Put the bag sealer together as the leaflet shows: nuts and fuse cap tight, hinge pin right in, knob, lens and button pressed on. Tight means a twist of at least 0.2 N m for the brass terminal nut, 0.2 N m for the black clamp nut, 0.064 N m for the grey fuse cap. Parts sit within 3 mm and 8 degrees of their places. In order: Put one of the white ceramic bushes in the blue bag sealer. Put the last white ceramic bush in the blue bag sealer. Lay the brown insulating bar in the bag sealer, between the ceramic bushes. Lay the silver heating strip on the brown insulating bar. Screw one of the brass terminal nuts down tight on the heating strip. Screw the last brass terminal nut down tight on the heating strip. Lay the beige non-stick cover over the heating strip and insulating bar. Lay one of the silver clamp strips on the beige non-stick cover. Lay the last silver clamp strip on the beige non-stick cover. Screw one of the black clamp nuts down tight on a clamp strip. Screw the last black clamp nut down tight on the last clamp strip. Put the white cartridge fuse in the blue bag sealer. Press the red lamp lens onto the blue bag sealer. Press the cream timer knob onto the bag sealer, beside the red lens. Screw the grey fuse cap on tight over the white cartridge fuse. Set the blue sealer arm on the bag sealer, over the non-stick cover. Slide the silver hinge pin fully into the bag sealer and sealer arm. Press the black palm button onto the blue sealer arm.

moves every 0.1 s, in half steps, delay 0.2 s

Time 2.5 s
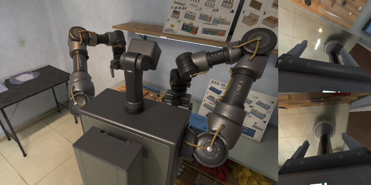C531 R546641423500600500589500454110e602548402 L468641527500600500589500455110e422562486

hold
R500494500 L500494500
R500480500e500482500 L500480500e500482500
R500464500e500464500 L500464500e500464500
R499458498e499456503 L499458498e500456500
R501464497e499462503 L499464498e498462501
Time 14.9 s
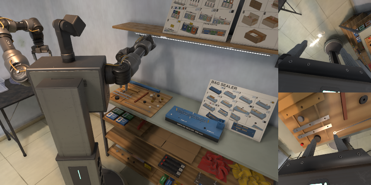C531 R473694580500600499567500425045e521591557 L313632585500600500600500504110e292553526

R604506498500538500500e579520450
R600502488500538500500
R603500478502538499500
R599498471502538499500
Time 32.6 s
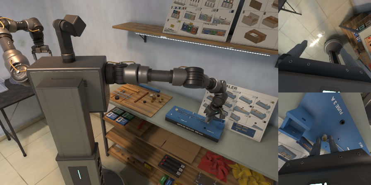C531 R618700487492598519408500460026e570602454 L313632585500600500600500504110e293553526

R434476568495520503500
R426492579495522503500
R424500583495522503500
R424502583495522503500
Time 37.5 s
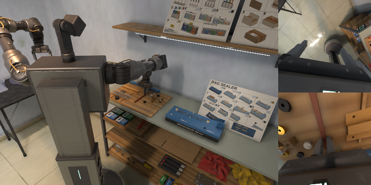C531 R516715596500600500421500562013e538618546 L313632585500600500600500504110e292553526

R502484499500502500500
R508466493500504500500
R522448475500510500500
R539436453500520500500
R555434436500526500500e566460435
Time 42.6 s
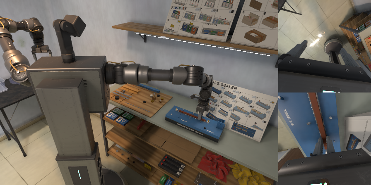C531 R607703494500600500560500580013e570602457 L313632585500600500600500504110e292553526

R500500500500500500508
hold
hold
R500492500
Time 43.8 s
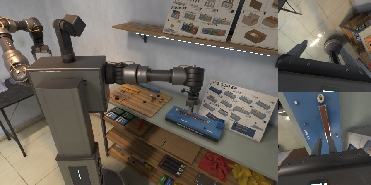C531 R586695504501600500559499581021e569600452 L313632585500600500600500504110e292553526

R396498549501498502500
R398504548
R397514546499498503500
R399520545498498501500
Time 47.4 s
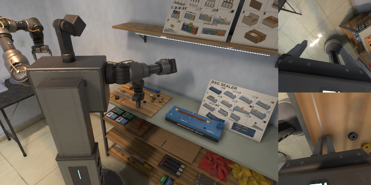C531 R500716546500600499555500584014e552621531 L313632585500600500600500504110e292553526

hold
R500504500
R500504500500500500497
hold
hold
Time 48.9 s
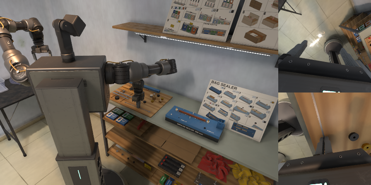C531 R500716546500600500555500584004e552621531 L313632584500600500600500504110e292553526

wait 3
R502490499
R509474495
R533458485
R559454474
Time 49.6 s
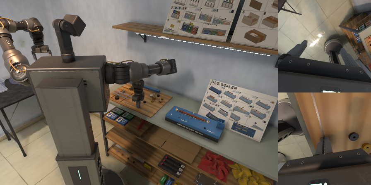C531 R500714546500600500555500584004e553619530 L313632585500600500600500504110e292553526

R579458464500502500500
R589466458
R593470456
R594470458499502498500
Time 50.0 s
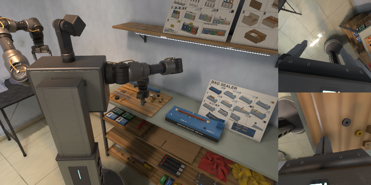C531 R513706540500600500556500583004e564613512 L313632585500600500600500504110e292553526

R594474458
R595478457500502500500
R595482457500502500500
R597486456
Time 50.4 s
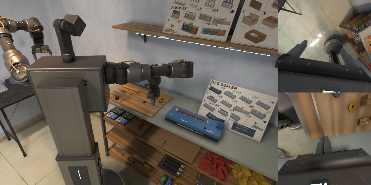C531 R533700531500600500556500583004e571608487 L313632585500600500600500504110e292553526

R597488456e499494409
R595488457500502500500e497492418
R593488456e494480431 Le500500500
R594490455501502497500e491470447
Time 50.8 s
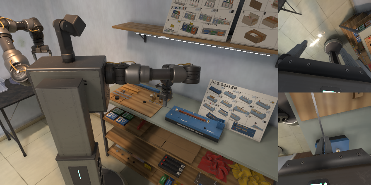C531 R557696520499600500557501582004e572606466 L313632584500600500600500504110e292553526

R597492456501502497500e492470456
R598496457
R596500458500502500500
R592502459
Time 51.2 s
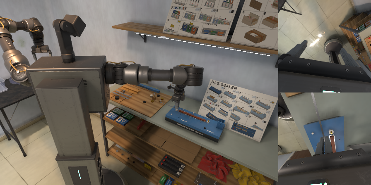C531 R575695512500600500558500581004e570601456 L313632584500600500600500504110e292553526

R581504463
R564506471501502497500
R543506479
R525504487
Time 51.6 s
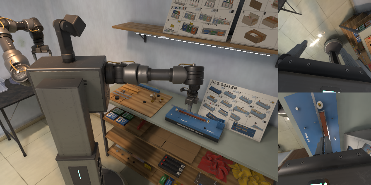C531 R595696503500600500559500581004e570599455 L313632585500600500600500504110e292553526

R511502496
hold
R500500500
hold
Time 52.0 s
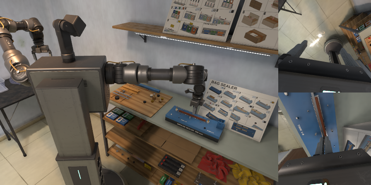C531 R599696501500600500559500580004e570599455 L313632585500600500600500504110e292553526

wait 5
R500504500
R498510501
R498512501
R500514500
R500518500
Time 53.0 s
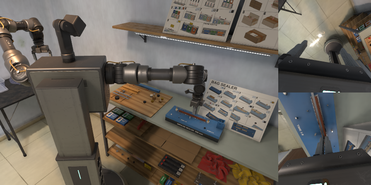C531 R598698501500600500559500580004e570599456 L313632585500600500600500504110e292553526

R500520500
R499512498
hold
R499500498
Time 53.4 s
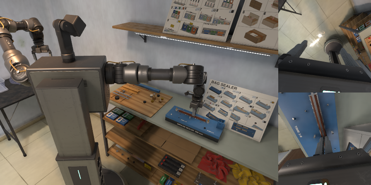C531 R599702501500600500559500580004e570600457 L313632585500600500600500504110e292553526

hold
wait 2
R500500500500500500510
hold
hold
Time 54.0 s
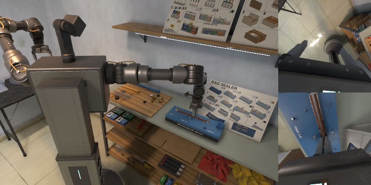C531 R598702501500600500559500580004e570600457 L313632585500600500600500504110e292553526

hold
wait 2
R498492501
R497478502
R485470514500490500523e499500494
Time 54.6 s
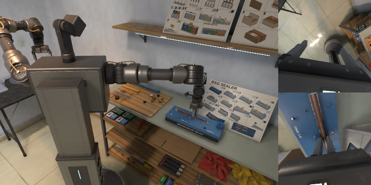C531 R598702501500600500559500580014e570600457 L313632585500600500600500504110e292553526

R462470534500478500500
R447478551500468500500
R437490559498464501500
R435498563498462501500
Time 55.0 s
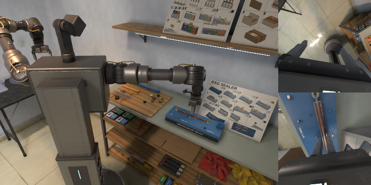C531 R593696506500600500551499586030e570600457 L313632584500600500600500504110e292553526

R435500563500462500500
R434498561500462500500
R433498564501462502500
R434502561501462502500
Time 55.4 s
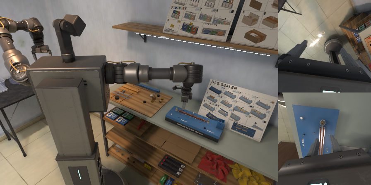C531 R579695519501600500524500597037e572602466 L313632585500600500600500504110e292553526

R434506561500462500500
R434512561500462500500
R437516562500464500500
R435520563500462500500
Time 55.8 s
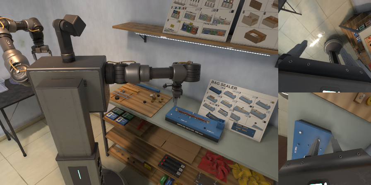C531 R565696533500600500496500600037e572606479 L313632585500600500600500504110e292553526

R434520561500462500500
R432520562500462500500
R434518561500462500500
R437520562500462500500
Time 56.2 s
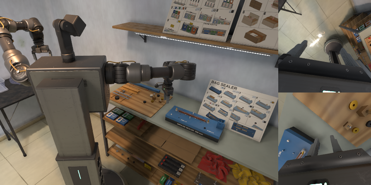C531 R551700546500600500468500595037e570612495 L313632585500600500600500504110e292553526

R436520560500464500500e471518580
R440518555501466502500
R450514549501470502500
R462512534500478500500
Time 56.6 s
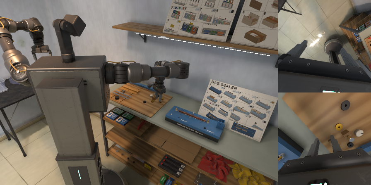C531 R537704559500600500443500582037e564616512 L313632585500600500600500504110e292553526

R474510523502486499500
R486506511502492499500
hold
hold
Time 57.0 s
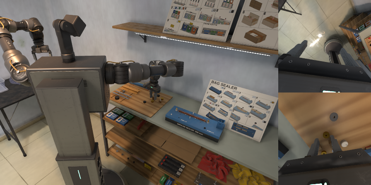C531 R530707566500600500431500573037e560618519 L313632585500600500600500504110e292553526

hold
hold
hold
R500508500
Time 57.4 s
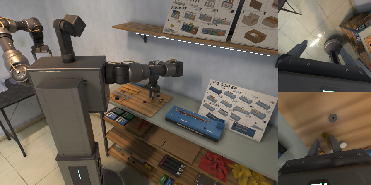C531 R529707566500600500431500572037e560618519 L313632585500600500600500504110e292553526

R500518500e498502504
R500528500e495504508
R498534501
R498528501
R500518500
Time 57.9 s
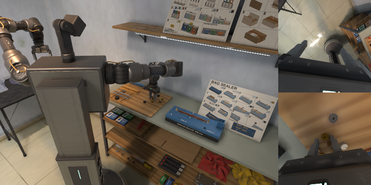C531 R529712566500600500431500573037e559620520 L313632585500600500600500504110e292553526

hold
hold
hold
R500500500498500501481
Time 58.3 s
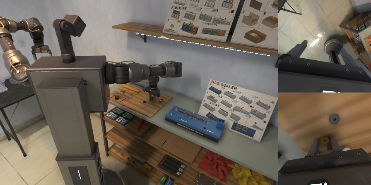C531 R529715566500600500431500572037e559621520 L313632585500600500600500504110e292553526

hold
R500500500500500500500
hold
hold
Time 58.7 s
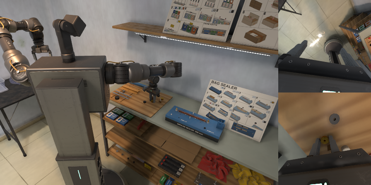C531 R529715566500600500431500572025e559621520 L313632585500600500600500504110e292553526

hold
R500500500500500500493
R500500500500500500504
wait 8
R500486500
R502470496500498500500
R516460481500488500500
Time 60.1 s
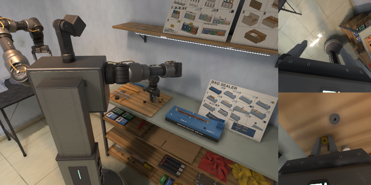C531 R529715566500600500431500572024e559620520 L313632585500600500600500504110e292553526

R532458464500476500500
R544462453500470500500
R551472446500466500500
R553478445500464500500
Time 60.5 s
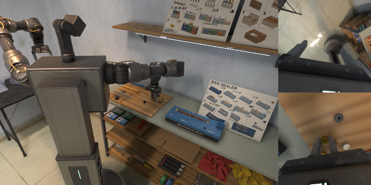C531 R534706561500600500423500564024e564615511 L313632585500600500600500504110e292553526

R553478445500462500500
R550480444500462500500
R550480444498464501500
R550482444498464501500
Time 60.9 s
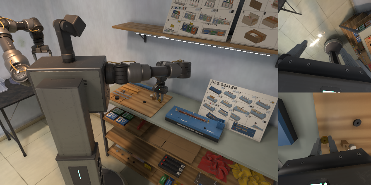C531 R545701549500600500409500540024e569611496 L313632585500600500600500504110e292553526

R551484446500464500500
R553486445500464500500
R553486445500464500500
R551486446500464500500
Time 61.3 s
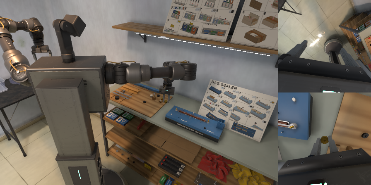C531 R556698537500600500401500515024e572607481 L313632585500600500600500504110e292553526

R548488448500466500500
R542494454499470498500
R536500462499474498500
R524500474500482500500e500500472
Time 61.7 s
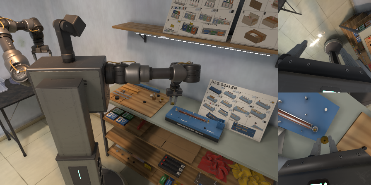C531 R567695526500600500401500489024e572603469 L313632584500600500600500504110e292553526

R514500485500490500500
hold
hold
R500500500
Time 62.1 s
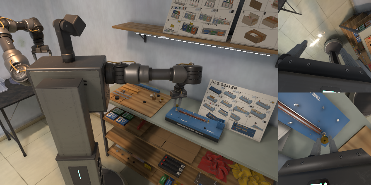C531 R572695521500600500403500477024e572603466 L313632585500600500600500504110e292553526

hold
hold
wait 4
R500502500500498500500
R499508498
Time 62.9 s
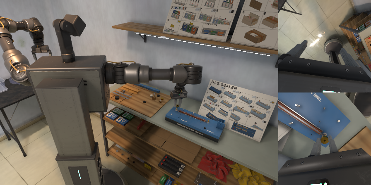C531 R572696521500600500403500477024e572603466 L313632585500600500600500504110e292553526

R499512498
R498512501
R500514500
R500514500
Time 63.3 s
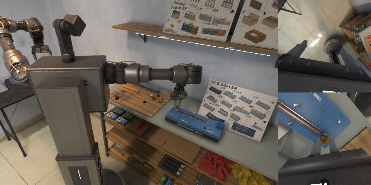C531 R572698521500600499403500476024e572604466 L313632585500600500600500504110e292553526

R500510500
hold
hold
R500502500500546500500
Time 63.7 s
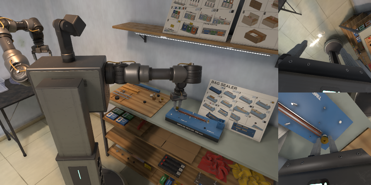C531 R572700521500600500403500476024e572604467 L313632585500600500600500504110e292553526

R500502500500592500500
R500502500502610499500
R500502500502612499500
R500500500500612500500e500508500
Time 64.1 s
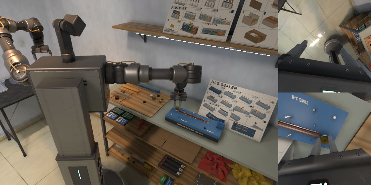C531 R572700521500600500404500529024e572603467 L313632585500600500600500504110e292553526

R500500500500614500500
R500500500500614500500
R500500500500610500500
R500500500500610500500
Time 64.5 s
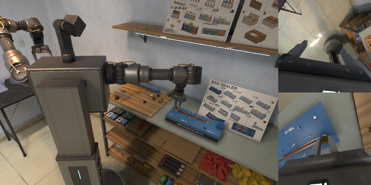C531 R572700521500600500467500594024e572604466 L313632585500600500600500504110e292553526

R500500500500612500500e499508503
R500500500500612500500
R500500500500612500500
R500500500500612500500
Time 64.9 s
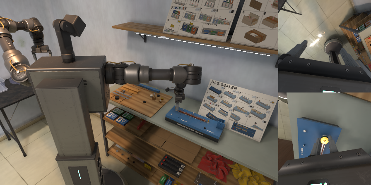C531 R572700521500600499537500593024e572605467 L313632585500600500600500504110e292553526

R500500500500612500500
R500500500500612500500e500506500
R500500500500610500500
R500500500500612500500
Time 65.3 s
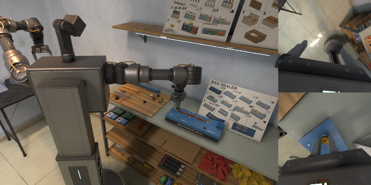C531 R572700521500600499597500525024e572605467 L313632585500600500600500504110e292553526

R500500500500612500500
R500500500499612498500e501508497 Le500498500
R500500500499612498500
R500500500500610500500
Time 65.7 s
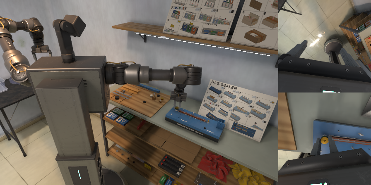C531 R572700521500600499589500454024e572606466 L313632585500600500600500504110e292553526

R499500498500604500500
R499500498500566500500
R499500498500524500504
hold
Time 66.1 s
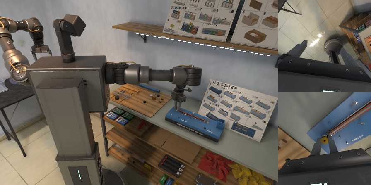C531 R572700521500600499540499408023e572606466 L313632585500600500600500504110e292553526

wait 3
R500500500500502500510
R500500500500502500508
hold
hold
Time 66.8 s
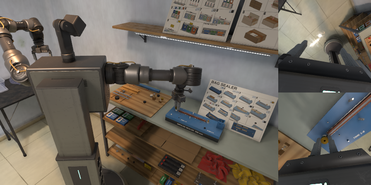C531 R572700521500600499538499407031e572606466 L313632585500600500600500504110e292553526

R498500501
hold
R500500500503474501500
R500500500503432501500
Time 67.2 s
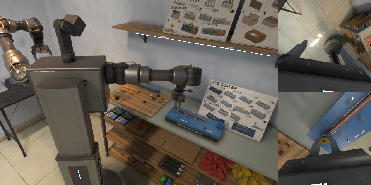C531 R572700521500600499538499407031e572606467 L313632585500600500600500504110e292553526

R499500498500402500500e498502501
R500500500500390500500
R500498500500388500500
R502500499499392498500
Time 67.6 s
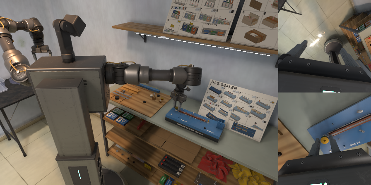C531 R571700521499600500585500448031e572606466 L313632584500600500600500504110e293553526

R500500500500390500500e500502500 Le498500501
R500500500500390500500
R500500500502390499500
R499500498500390500500
